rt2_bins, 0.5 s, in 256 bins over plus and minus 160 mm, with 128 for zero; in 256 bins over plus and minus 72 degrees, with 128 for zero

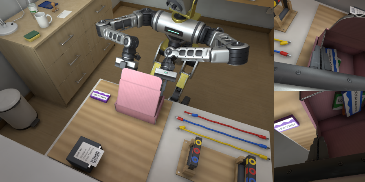R 523 -86 897, 55 8 -83, -9 99 4, 2. L 483 117 890, 76 17 -62, 24 -97 4, 2. Base. Camera 1007 308 1595, -53 -33 -78, -53 85 -1

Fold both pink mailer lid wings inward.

0 110 123 102 127 96 135 255 111 128 101 140 98 119 255 128 128 128
